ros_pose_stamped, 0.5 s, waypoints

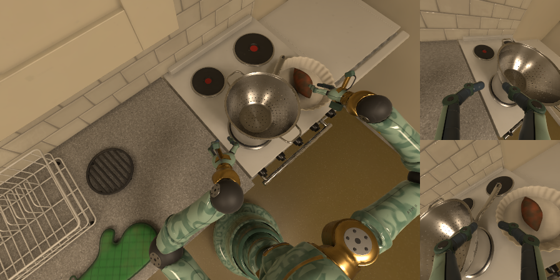R 391 -431 227, 84 -13 -53, -34 -89 -31, 24, tips 0 -20 95, 0 15 95. L 433 -87 256, 67 -52 -53, -49 -85 20, 21, tips 0 20 96, 0 -12 94. Camera 322 31 761, 25 -18 -95, -63 -77 -2
right_pose: {position: {x: 0.3908, y: -0.4307, z: 0.2267}, orientation: {x: -0.844, y: 0.230, z: -0.482, w: 0.053}}
right_gripper: {position: 0.0244}
right_thumb: {thumb_x: 0.0000, thumb_y: -0.0204, thumb_z: 0.0955}
right_index: {index_x: 0.0000, index_y: 0.0149, index_z: 0.0953}
left_pose: {position: {x: 0.4333, y: -0.0867, z: 0.2556}, orientation: {x: 0.856, y: -0.180, z: 0.437, w: 0.209}}
left_gripper: {position: 0.0210}
left_thumb: {thumb_x: 0.0000, thumb_y: 0.0204, thumb_z: 0.0956}
left_index: {index_x: 0.0000, index_y: -0.0116, index_z: 0.0943}

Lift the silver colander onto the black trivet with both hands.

right_pose: {position: {x: 0.3692, y: -0.3800, z: 0.2169}, orientation: {x: -0.794, y: 0.233, z: -0.552, w: 0.104}}
right_gripper: {position: 0.0341}
right_thumb: {thumb_x: 0.0000, thumb_y: -0.0227, thumb_z: 0.0962}
right_index: {index_x: 0.0000, index_y: 0.0221, index_z: 0.0970}
left_pose: {position: {x: 0.4719, y: -0.1635, z: 0.2203}, orientation: {x: 0.898, y: -0.104, z: 0.408, w: 0.125}}
left_gripper: {position: 0.0334}
left_thumb: {thumb_x: 0.0000, thumb_y: 0.0224, thumb_z: 0.0966}
left_index: {index_x: 0.0000, index_y: -0.0226, index_z: 0.0973}
